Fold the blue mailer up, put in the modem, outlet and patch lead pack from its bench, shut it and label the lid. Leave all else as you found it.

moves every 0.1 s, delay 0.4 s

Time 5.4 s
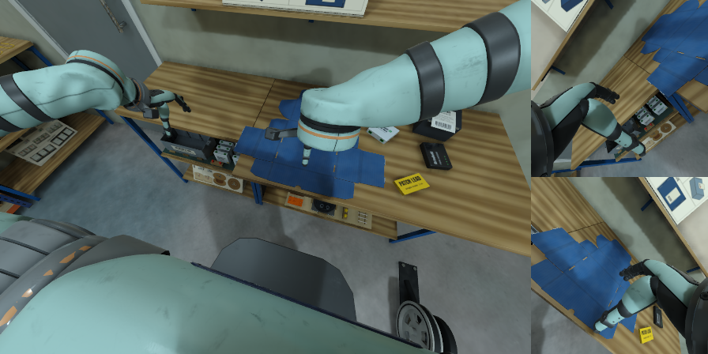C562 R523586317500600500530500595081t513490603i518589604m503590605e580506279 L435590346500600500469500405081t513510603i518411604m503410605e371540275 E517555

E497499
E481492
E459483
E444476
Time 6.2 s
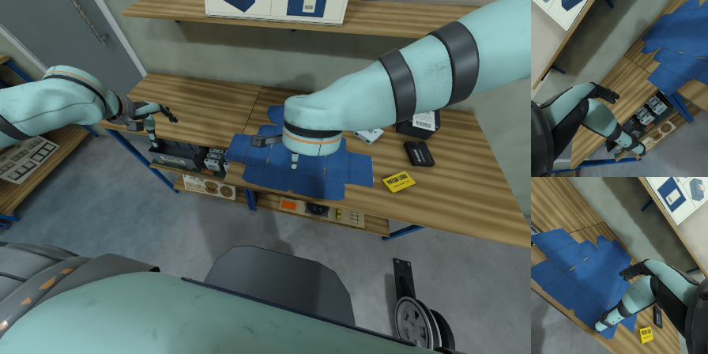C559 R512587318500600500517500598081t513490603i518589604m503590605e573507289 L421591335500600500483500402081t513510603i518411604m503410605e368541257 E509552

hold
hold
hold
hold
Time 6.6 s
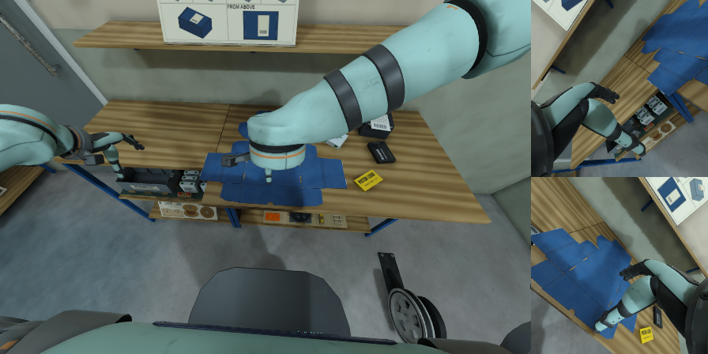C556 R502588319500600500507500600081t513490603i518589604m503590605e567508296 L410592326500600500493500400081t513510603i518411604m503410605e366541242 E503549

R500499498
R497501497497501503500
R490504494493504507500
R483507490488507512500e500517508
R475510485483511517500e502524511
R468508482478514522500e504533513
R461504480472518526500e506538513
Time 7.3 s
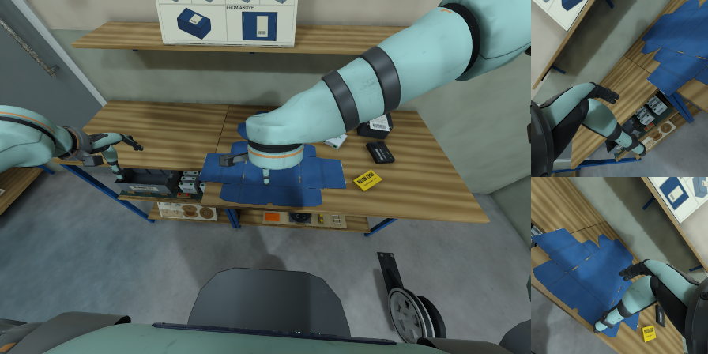C556 R500589317495600495509506599081t513490603i518589604m503590605e567510297 L410592326500600500493500400081t513510603i518411604m503410605e366541242 E503549

R455498481465523530500e506548513
R452488486459527534500e508556511
R453475495452532537500e511561506
R460463510445536538500e511567501
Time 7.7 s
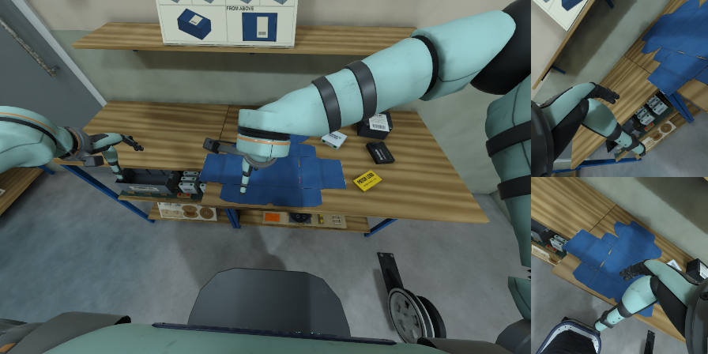C556 R484593309461587468522542588081t513490603i518589604m503590605e568523302 L410592326500600500493500400081t513510603i518411604m503410605e366541242 E503549

R472456528439538540500e513573494
R490454547435539543500e515575487
R511458560436537545500e516572479
R531471565442534545500e516567474
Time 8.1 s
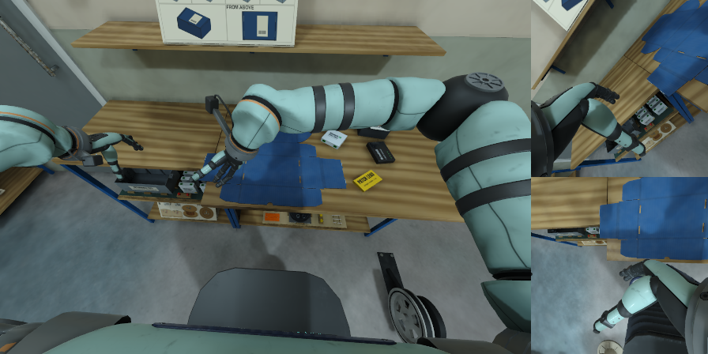C556 R462581308411522460512596525081t513490603i518589604m503590605e571548305 L410592326500600500493500400081t513510603i518411604m503410605e366542241 E503549

R546486565449533542500e515559470
R558503564453534537500e514553467
R568522561453535531500e513546465
R576540557450534527500
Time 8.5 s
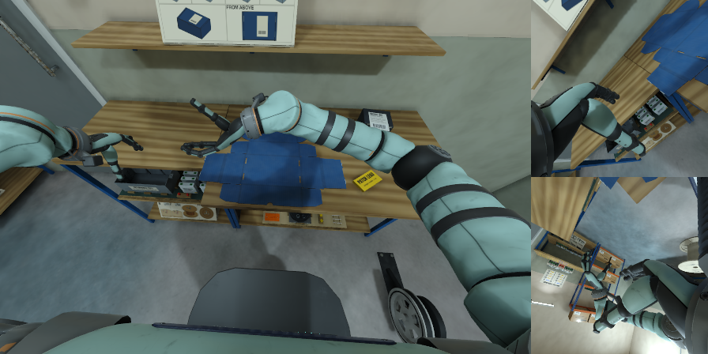C556 R467561338423449537437558449081t513490603i518589604m503590605e577577297 L410592325500600500493500400081t513510603i518411604m503411605e365541241 E503549

R584553552445533527500
R589560543442532529500e511525472
R589560530443531532500e509519476
R582554517447530534500e508512482
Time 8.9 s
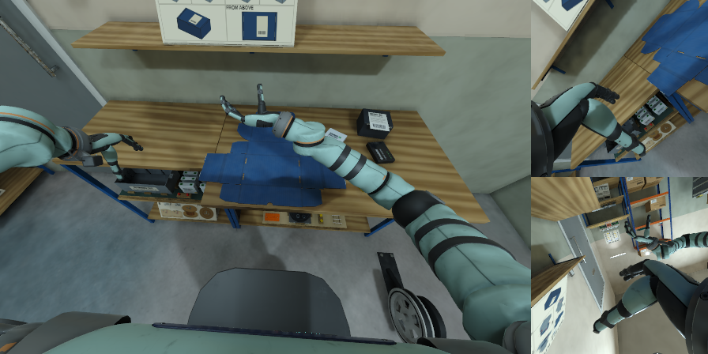C556 R495571364471470591405496469081t513490603i518589604m503590605e584595284 L410592326500600500493500400081t513510603i518411604m503410605e365542241 E503549

R574544506454529534500e508507487
R563534498462527532500e507504490
R553526494469525529500e506502493
R543519491475523524500e505501495
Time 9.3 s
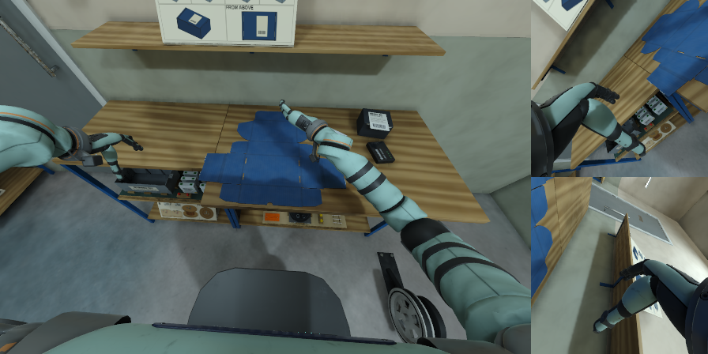C556 R534599378510548587420452536081t513490603i518589604m503590605e590603273 L410592326500600500493500400081t513510603i518411604m503410605e365542241 E503549

R533513490480519520500e504500497
R525508492485515515500e503500498
R518506493489511510500e502500499
R510503495494506506500
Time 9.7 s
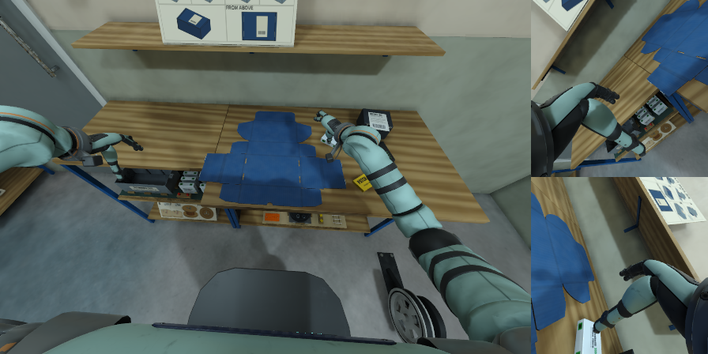C556 R557613375505587550465455582081t513490603i518589604m503590605e593604269 L410592326500600500493500400081t513510603i518411604m503410605e365542242 E503549

R504500498
R502499499499501500500
R501498499
hold
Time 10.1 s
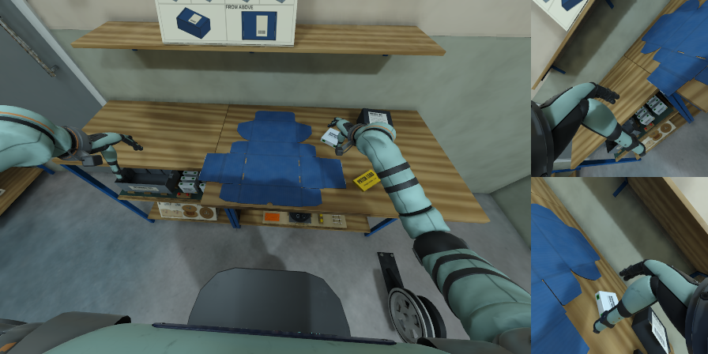C556 R565617371496594534487465593081t513490603i518589604m503590605e595604268 L410592326500600500493500400081t513510603i518411604m503410605e365542241 E503549

hold
hold
hold
R501497498
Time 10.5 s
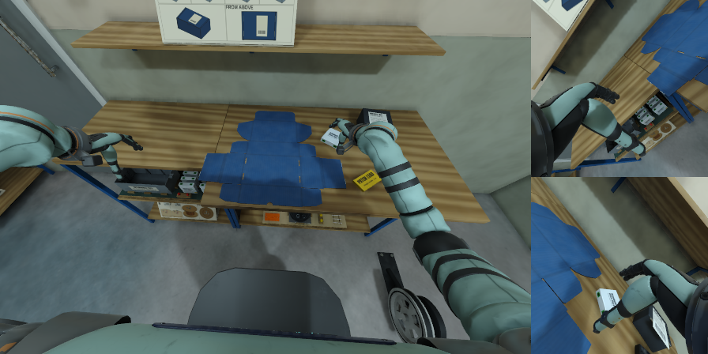C556 R565617371496594533488466593081t513490603i518589604m503590605e594604268 L410592326500600500493500400081t513510603i518411604m503410605e365542241 E503549

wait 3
L498498501501500500500
L491497509503499498500e499511501
L482497520507498496500e498523500
L475501530510497495500e500536503
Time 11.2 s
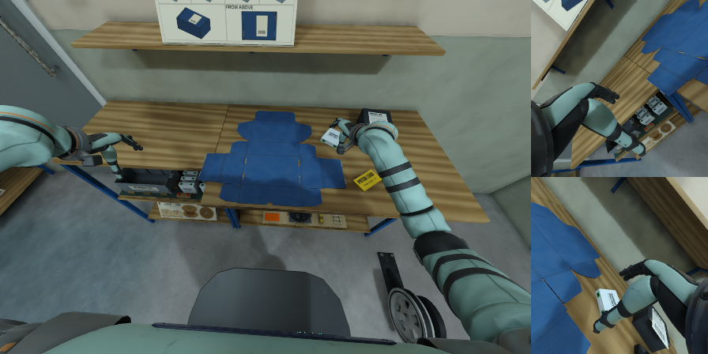C556 R565617371496594533488466593081t513490603i518589604m503590605e595604268 L410592326500600500493500400081t513510603i518411604m503410605e365542241 E503549

L471508540511497494500e502552509
L475518548512499493500e510563521
L489531555512502493500e520569533
L511540560510505495500e531566545
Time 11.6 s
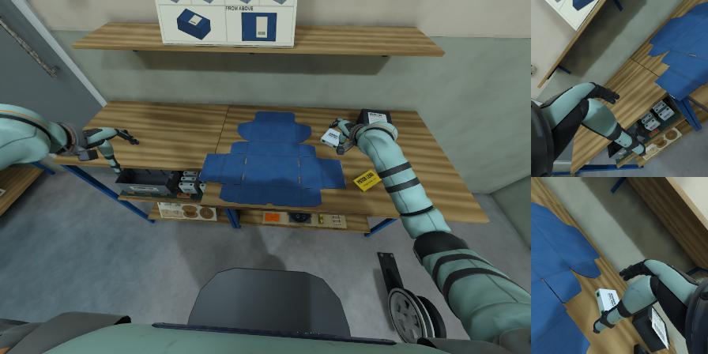C556 R565617371496594533488466593081t513490603i518589604m503590605e594604269 L403592335505599509496509401081t513510603i518411604m503410605e365551242 E503549

R501499499 L538545564508509498500e543558556
L564543563507514501500e554547561
L583534558507517504500e560533561
L592523548507518506500e561519555
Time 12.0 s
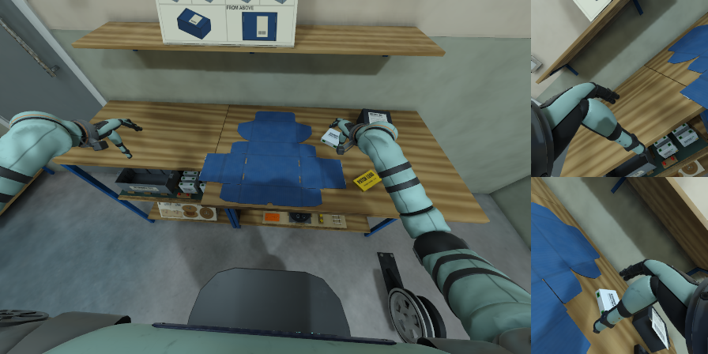C556 R565617371496594533488466593081t513490603i518589604m503590605e595604269 L399605359517596523495524403081t513510603i518411604m503410605e373579256 E503549

L588513535507517507500
L573505523506514507500
L550501512504509505500
L525499505503505503500
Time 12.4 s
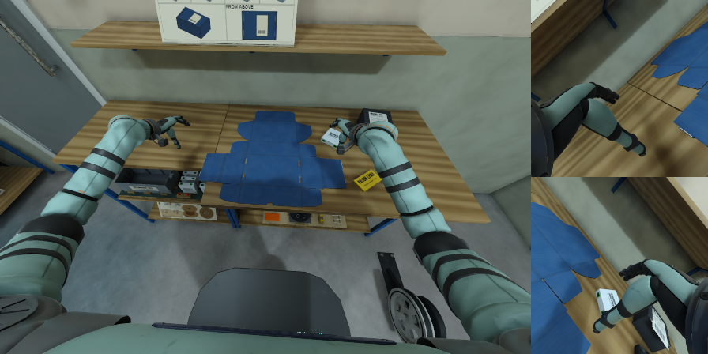C556 R565617371496594533488466593081t513490603i518589604m503590605e595604268 L431621384519594527471531410081t513510603i518411604m503410605e397593281 E503549

L508498500
hold
hold
hold
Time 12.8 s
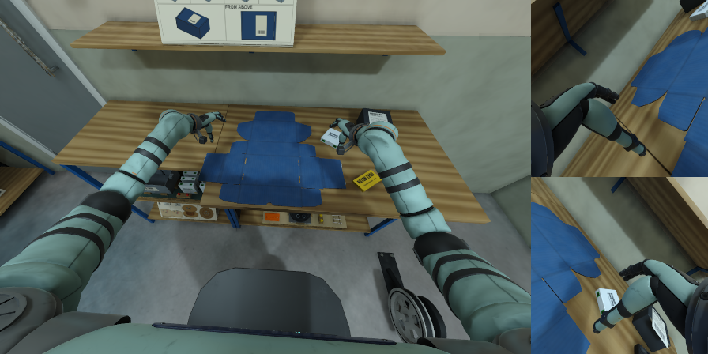C556 R565617371496594533488466593081t513490603i518589604m503590605e594604268 L453623391516594530455534417081t513510603i518411604m503410605e411593291 E503549

hold
hold
L500497498
hold
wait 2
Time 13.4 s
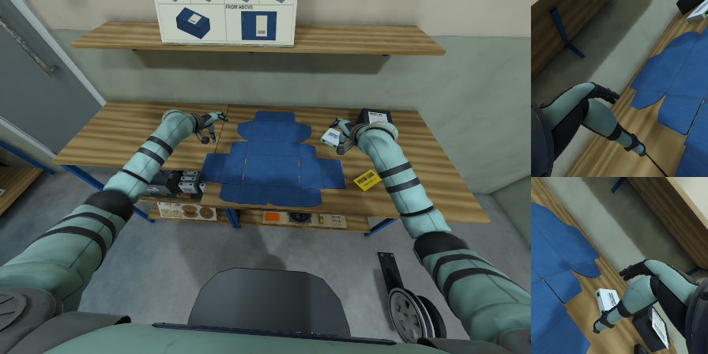C556 R565617371496594533488466593081t513490603i518589604m503590605e594604268 L454623391516594530455534417081t513510603i518411604m503410605e411593291 E503549

R501511518501500501500 L495521498t500496501i500504501m500504500
R502525536 L491540497t500490501i500510501m500510500
R502535538 L494530498t500489501i500512501m500512500
R502536532 L498509498t500487500i500512500m500512500
R501521517 Lt500489500i500511500m500512500
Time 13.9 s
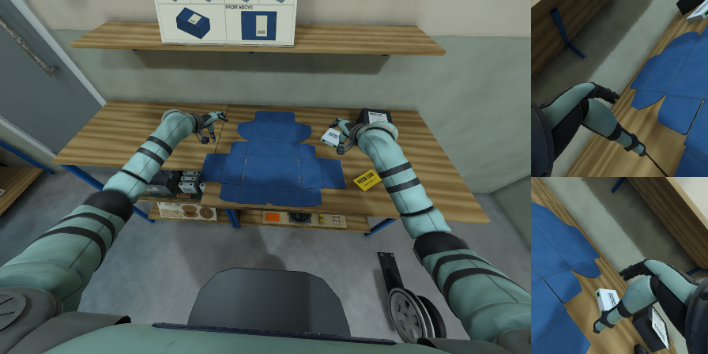C556 R565617372496594534488466593081t513490603i518589604m503590605e593603270 L454624391516594530455534418081t513510603i518411604m503411605e411594290 E503549

R501505504 L500497498t500488500i500511500m500512500
Lt500489500i500506500m500504500
Lt500499500i500501500m500501500
Lt500497500i500503500m500502500
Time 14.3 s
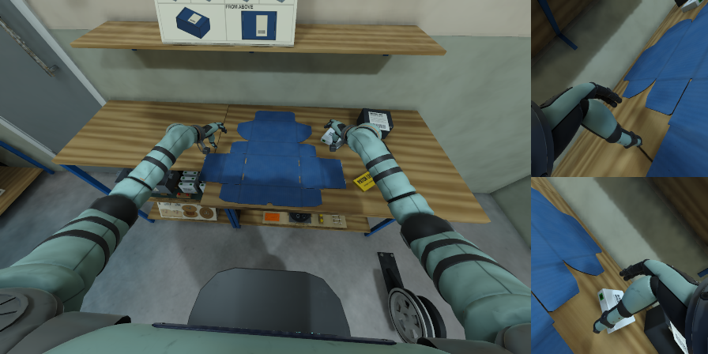C556 R566632387495594533488466593081t513490603i518589604m503590605e587599278 L452635390516594530455534417059t513496605i518426606m504424605e412596288 E503549

Lt501483497i500514498m500508499
R499499499 Lt500499500i500501500m500502500
R498498499 Lm500501500
R499498499 Lm500498501
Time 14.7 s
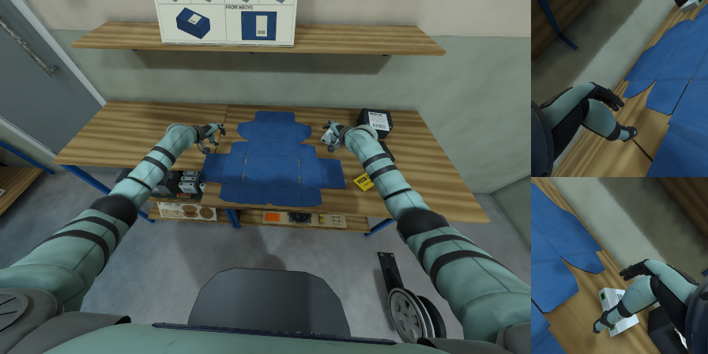C556 R566633388495594534488465593081t513490603i518589604m503590605e586599279 L451635391516594530455534418043t513488605i518433606m504431605e412596289 E503549

Lm500499500
hold
hold
R499509496 L500510496
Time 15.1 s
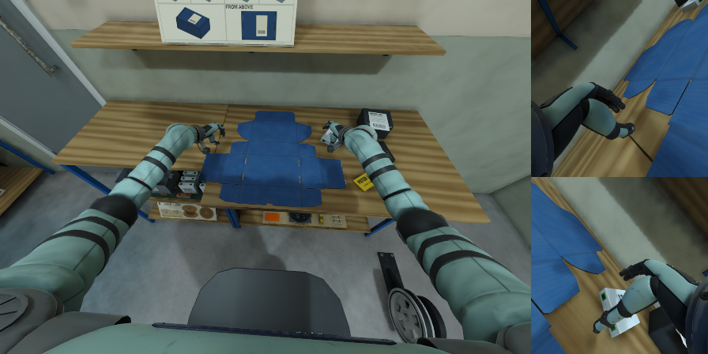C556 R566633388495594534488465593081t513490603i518589604m503590605e586599279 L452635391516594530455534417036t513484605i518436606m504435605e412596289 E503549

R499519493 L500519493
R500516494 L500516493
R500507494500499500500 L500508493
R497502487500496500500 L500502486500503500500
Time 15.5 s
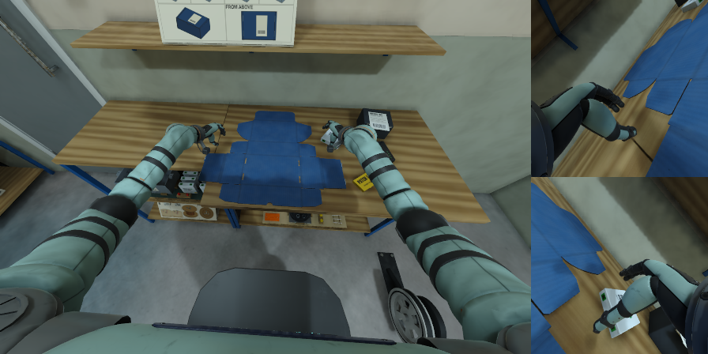C556 R566635388495594534488465593081t513490603i518589604m503590605e586599279 L451637390516594530455534417040t513487605i518435606m504434605e413597288 E503549

R496500479500493500500 L500500477500508499500
R494498475500488500500 L500499471500513499500
R492498473500484500500 L499499469500516499500t500504500
R492499472500483500500 L499499469500517499500
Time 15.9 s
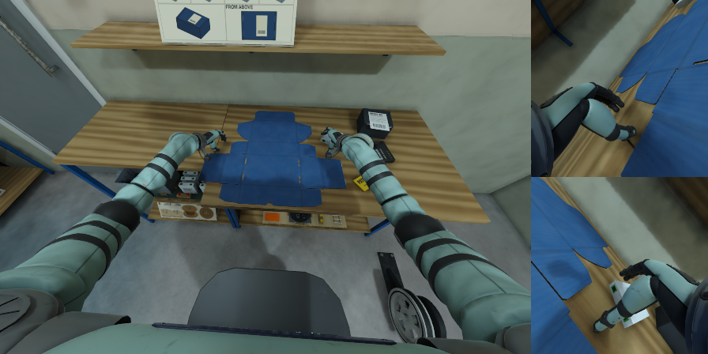C556 R565640384494594534485466593081t513490603i518589604m503590605e587602276 L451642387517594530454534418038t512485604i518435606m504434605e412599285 E503549

R492499472500482501500 L500499469500518499500t501505500
R492499472500482501500 L500499469500518499500
R493499472499482501500 L499499469501518499500
R493498471499482500500 L499499468500518499500t501504500
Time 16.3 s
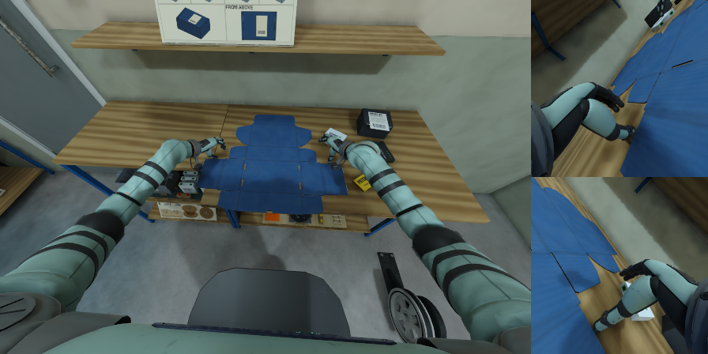C556 R562640373488594533466465587081t513490603i518589604m503590605e596602269 L451642374524594526437535430038t512485604i518435606m504434605e403600279 E503549

R493498471500482500500 L499499468500518499500
R493498471500482501500 L499499469500518499500
R494498471500483501500 L499499470500518499500t501503501
R495498476499486501500 L499499475500515499500t501503501
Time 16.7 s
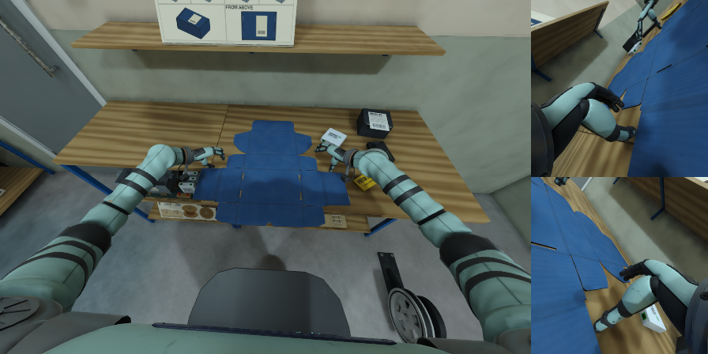C556 R558640361480594528444466576081t512490603i518589604m503590605e605598264 L451641361530593520422536449040t512486604i518435606m504434605e398601273 E503549

R496498483499490500500 L499500481500510499500
R498499491500495500500 L499500489499506499500
Lt502503500
hold
